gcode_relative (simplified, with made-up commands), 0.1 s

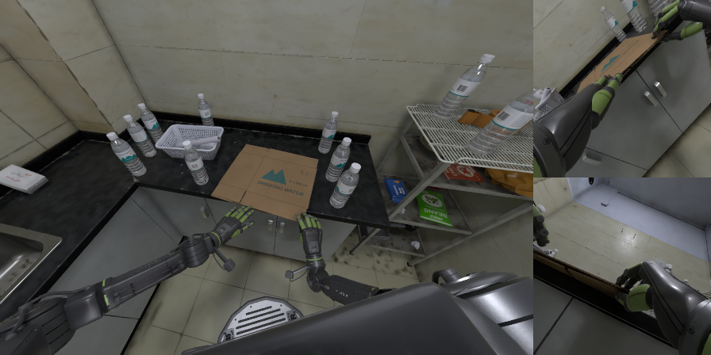R 408 -233 780, 98 -7 -19, 19 -2 98, 2, tips 17 45 123, 27 61 125, 5 62 125, -12 53 120, -28 59 109. L 417 18 755, 21 -22 -95, -68 66 -30, 29, tips 56 -104 75, 27 -143 96, 4 -153 102, -17 -143 100, -40 -123 86. Base. Head -13 49. Camera 97 -18 1432, 64 -15 -75, -23 -97 0

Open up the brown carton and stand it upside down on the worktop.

T1 G91 G1 X0.0 Y0.0 Z0.0 A0.0 B0.0 C0.0 S0.0
T2 G91 G1 X-2.3 Y1.5 Z-3.3
